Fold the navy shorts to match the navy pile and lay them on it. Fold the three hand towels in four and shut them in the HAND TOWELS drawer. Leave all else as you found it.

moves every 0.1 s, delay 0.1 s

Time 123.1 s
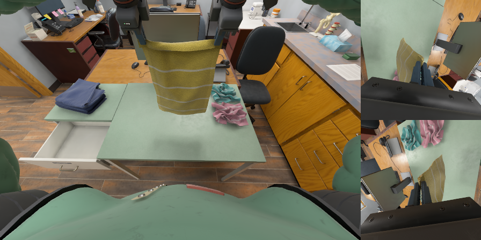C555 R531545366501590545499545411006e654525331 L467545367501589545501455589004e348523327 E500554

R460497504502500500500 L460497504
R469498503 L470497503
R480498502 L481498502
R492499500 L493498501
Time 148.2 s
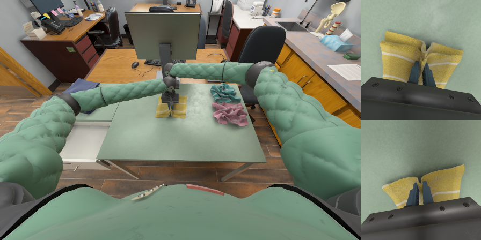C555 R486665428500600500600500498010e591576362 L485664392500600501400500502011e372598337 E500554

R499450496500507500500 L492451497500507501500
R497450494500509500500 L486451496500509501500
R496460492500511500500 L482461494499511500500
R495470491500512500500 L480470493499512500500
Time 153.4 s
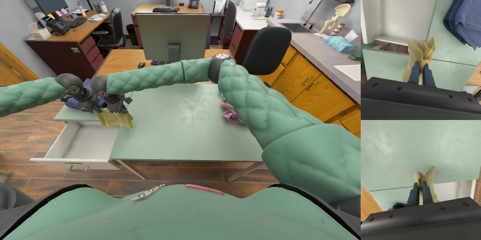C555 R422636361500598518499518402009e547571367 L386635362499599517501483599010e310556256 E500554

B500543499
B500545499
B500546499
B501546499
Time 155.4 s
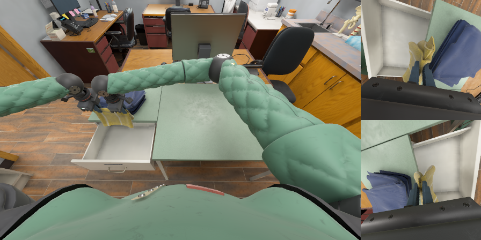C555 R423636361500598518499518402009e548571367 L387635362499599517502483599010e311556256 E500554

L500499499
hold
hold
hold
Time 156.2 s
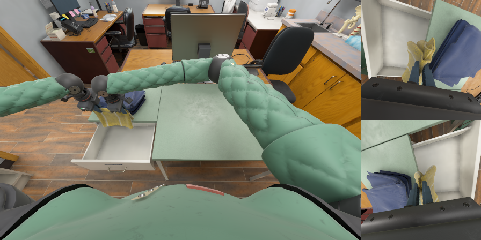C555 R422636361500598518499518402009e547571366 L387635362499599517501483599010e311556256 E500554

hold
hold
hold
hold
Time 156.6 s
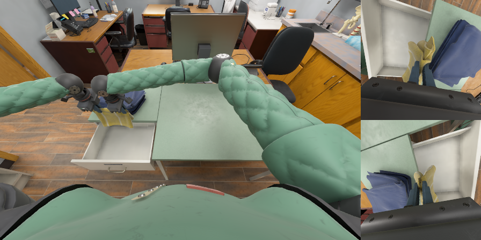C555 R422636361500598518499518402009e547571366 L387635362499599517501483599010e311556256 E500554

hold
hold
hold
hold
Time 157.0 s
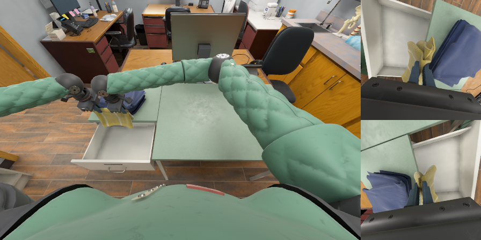C555 R422636361500598518499518402009e547571367 L387635362499599517501483599010e311556256 E500554

hold
hold
hold
hold
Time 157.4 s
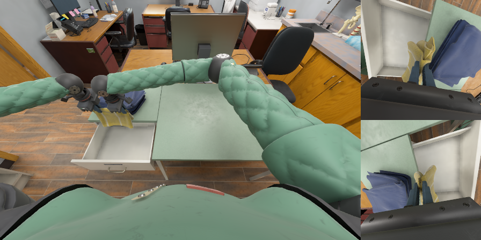C555 R422636361500598518499518402009e547571366 L387635362499599517501483599010e311556256 E500554

R500504497 L500504497501501500500
R499511495502500500500 L498511495502500500500
R498518493503500500500 L497519492503500500500
R497523491503500500500 L496525491504500500500
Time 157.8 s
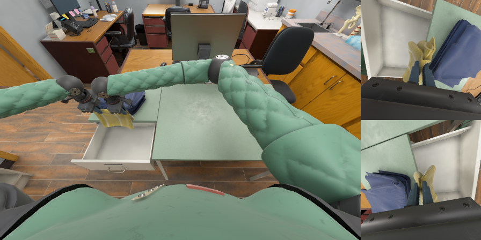C555 R422638360500598519499519402009e547573366 L386637361500598518501482598010e310556254 E500554

R497528492504501500500 L496529491504500500500
R498530493504501500500 L497531492504500500500
R499532496504500500500 L499533495505500500500
R500532498504500500500e491514495 L500533498506500500500
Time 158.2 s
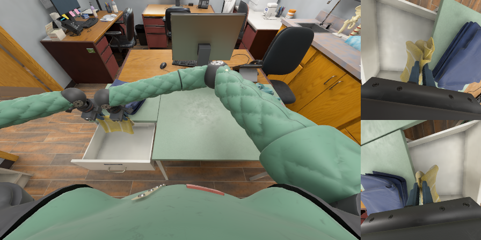C555 R420650358501597523499523403009e544578365 L385650358500597522500478597010e310557252 E500554

R500532500505500501500 L501532500506500500500
R501533500506500500500 L501533500506501500500
R501534500506500500500 L501534501506501500500
R501534502506500500500 L500534502506500500500
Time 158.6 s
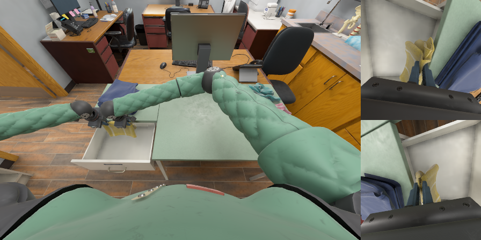C555 R420664358500596529500529404009e542584363 L385664358500596529501471596010e311560253 E500554

R502533503506500500500 L500533502505500501500
R502533503506500500500e490515493 L501532503506500501500
R501533505506500500500e489514493 L501532506506500500500e506515516
R501531508506500500500e489515492 L501531508506500500500
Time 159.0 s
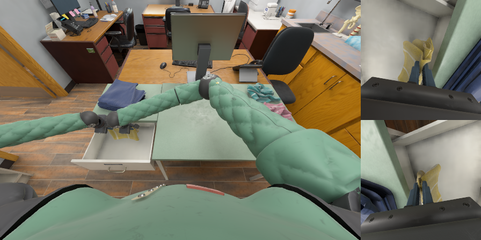C555 R420679359501593536500536407009e539591360 L385679359500593536501464593010e312566257 E500554

R501527510506500500500e490515492 L501527510506500500500
R501523511506500500500e491512493 L501523510505500500500
R502517509 L501516509505500501500
R501511506503500500500 L501511506
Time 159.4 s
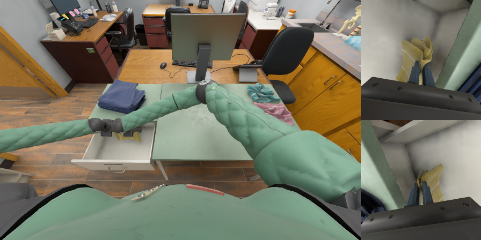C555 R420692363501590543500543410009e536596358 L385692363501590543500457590010e314571262 E500554

R501504503 L501504503502500500500
L500500501
hold
hold
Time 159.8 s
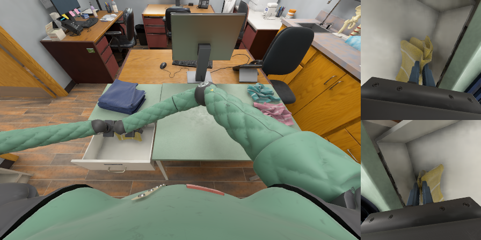C555 R420695365501589545500545411009e536598357 L385695365501589545501455589009e315574264 E500554

hold
hold
L500497500
hold
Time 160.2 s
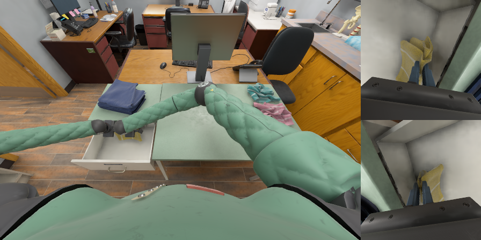C555 R420695365501589545500545411009e536598357 L385695365501589545501455589009e315574264 E500554

hold
L500498499
hold
hold
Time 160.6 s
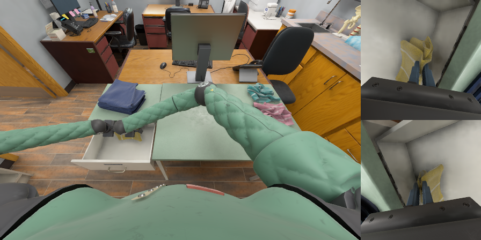C555 R420695365501589545500545411009e536598357 L384695365501589545501455589009e314574264 E500554

hold
hold
hold
hold
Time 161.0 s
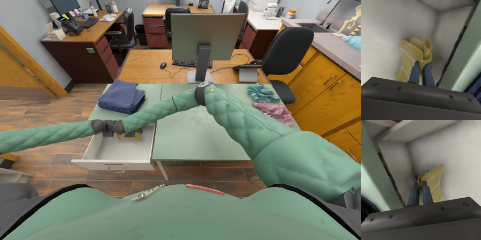C555 R420695365501589545500545411009e536598357 L384695365501589545501455589009e315574264 E500554

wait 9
R501499496 L501499496
R501500493 L501501492501499501500
R501502488 L501503488
R501504486502500501500 L501504485
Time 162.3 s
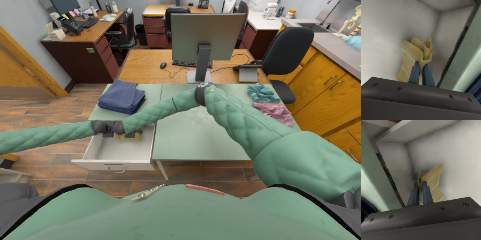C555 R420695364501589545500545411009e536598357 L384696364500589545500455589009e314574263 E500554

R501506484 L500506483
R501507483 L501507483
R501508483e491508494 L501508484
R501509485e491508494 L501509485
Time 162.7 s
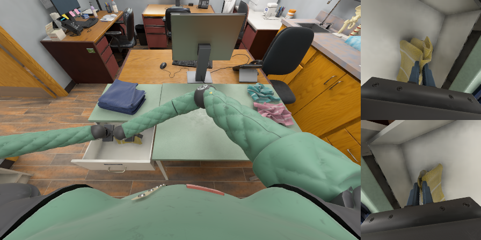C555 R420698358500589546500546411009e535601355 L385699358500589545500455589009e314574261 E500554

R501511485e492510494 L500511485
R501512485e492512493 L501512485
R501512486e492511493 L501512486
R501512486 L501512486
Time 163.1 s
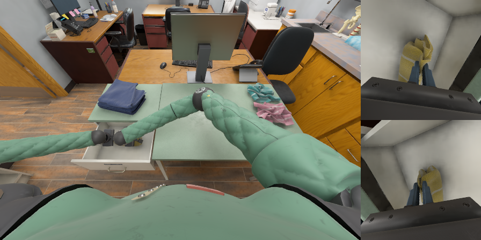C555 R420703352500589546500546411009e533604354 L385703352500589545500455589009e314575259 E500554

R501513486 L501513485
R501512487500500500500 L501512487
R501513487 L500512487
R501513487 L500513487
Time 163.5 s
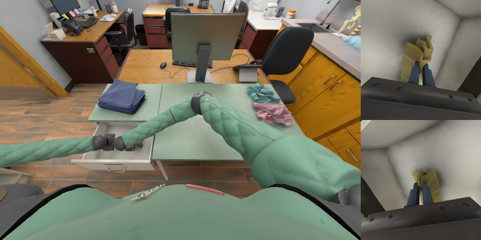C555 R420709347500589545500545411009e532608351 L385709347500589545500455589009e314577259 E500554

R500511489500500500500 L500512488500499500500
R501510490 L501510490
R501508492 L501507493
R501505494500500500500 L500504495500500501500
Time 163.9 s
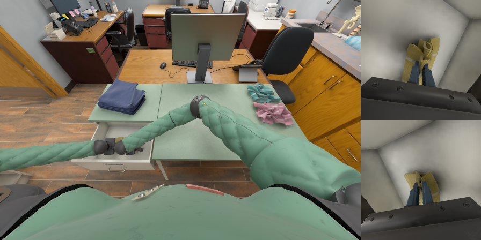C555 R420715342500590545500545410009e531613349 L385715342500589545499455589009e315579258 E500554

L500502497
hold
hold
hold
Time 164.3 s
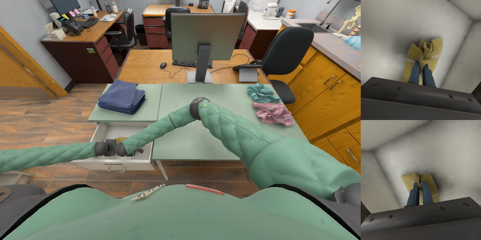C555 R420716341500590544500544410009e531614348 L385717341499590544500456590009e315580259 E500554

hold
R501494501502500500500 L500493500501500500500
R501488502e496493502 L500487502502500500500
R501482504503500500500e496489504 L501481504503500500500
R501478506504500500500e496488505 L501478506504500500500
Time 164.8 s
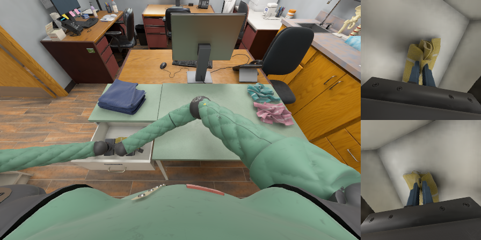C555 R420714341500589545500545411009e531613349 L385714341500589545500455589009e314579258 E500554

R501477509504500500500e497488506 L501477509504500500500
R502478511504500499500 L501477511504500500500
R502479512505500499500 L500478513505500500500
R501481513505500500500 L500480514505501500500
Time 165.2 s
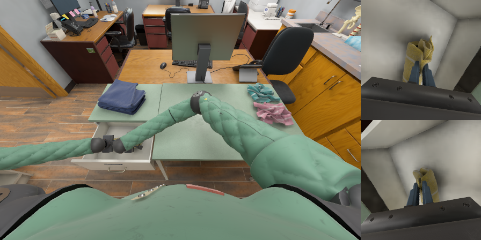C555 R420705346500587550500550413009e531607352 L385705346500587550500450587009e313575256 E500554

R501483515506500500500 L501483515506501500500
R501485517507500500500 L501485518507500500500
R501486519508500500500 L500486520508500500500
R501487523509500500500e493488503 L500487523509500500500
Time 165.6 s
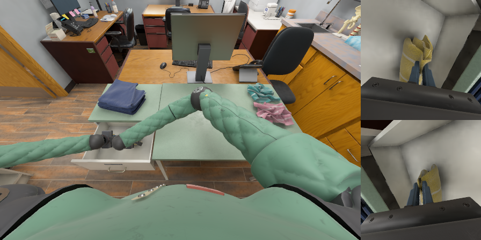C555 R420699352500582557500557418009e531602354 L385699353501583556500444583009e313573255 E500554

R501489525509500500500e492489502 L501489524509500500500
R501491525509500500500 L501491525509500501500
R502495523508500500500e500507497 L501495523507500501500
R501498522506500500500e504517494 L501499522506499500500
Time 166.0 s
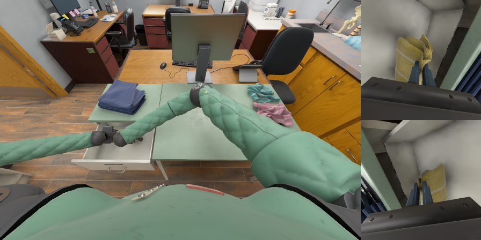C555 R420695363500575566500566425009e530598355 L385696363500576565500435576009e314575257 E500554

R502504519505500500500e502517494 L501502520506499500500e505511514
R501506516505500500500 L501505516505500500500
R501506512 L500506511
R501504508 L500505508502500500500
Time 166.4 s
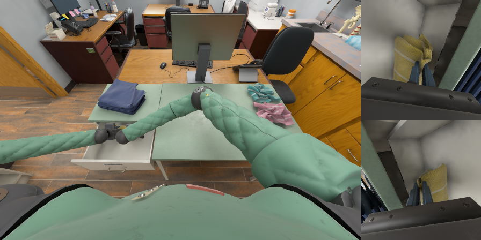C555 R420697370500571570500570429009e532602354 L385697370501572570500430572009e315579261 E500554

R501502503502500500500
hold
hold
hold
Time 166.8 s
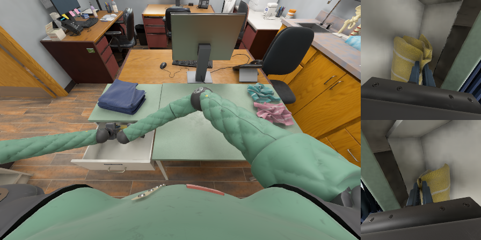C555 R420699372500570571500571430009e532603354 L385699372501571570500430571009e316581262 E500554

hold
hold
hold
hold
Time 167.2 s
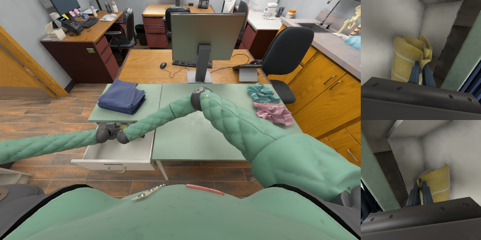C555 R420699372500570571500571430009e532603354 L385699372501571570500430571009e316581262 E500554

hold
hold
hold
hold
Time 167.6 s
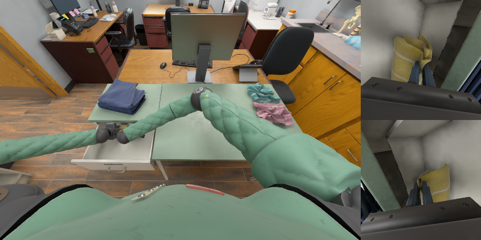C555 R420699372500570571500571430009e532603354 L385699372501571570500430571009e316581262 E500554

hold
hold
hold
hold
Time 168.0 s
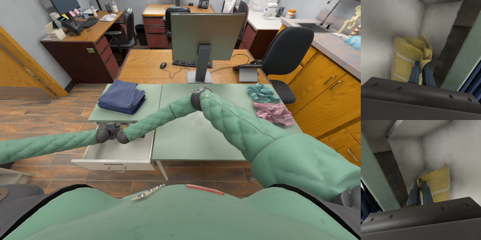C555 R420699372500570571500571430009e532603354 L385699372501571570500430571009e316581262 E500554

hold
hold
hold
R501501498 L500501498501500501500
R501505496500501500500 L500505497
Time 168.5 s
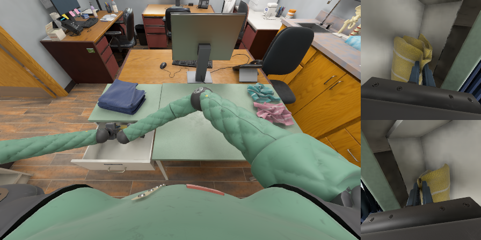C555 R420699372500570571500571430009e532603354 L385699372501571570500430571009e316581262 E500554

R501508494 L501509494
R501510491500500500500 L501510492
R501510488499500500500 L500510489499499501500
R501508486497500500500 L500508487498499501500
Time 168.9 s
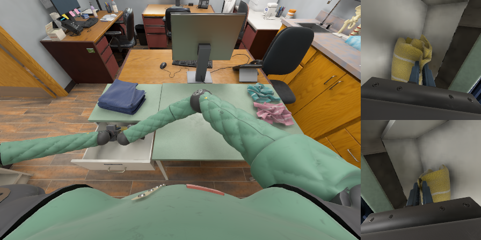C555 R420702370500571571500571429009e531606352 L385702370500571571500429571009e316583262 E500554

R501507484496500500500e496506495 L501507484497500500500
R502507482496500500500e496506495 L501506482496500500500
R501506480496500500500e496509494 L500506481496500500500
R501506481495500500500e497509495 L500506481496500500500
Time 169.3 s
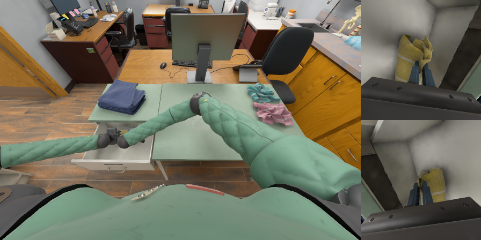C555 R420707364500575567500567425009e531609351 L385706364500574567500433574009e316583261 E500554

R501506482495500500500 L500507481495500501500
R501507482494500500500 L500507481494500501500
R501507481494500500500 L501507482493500500500
R501507482494500500500 L501507482493500500500
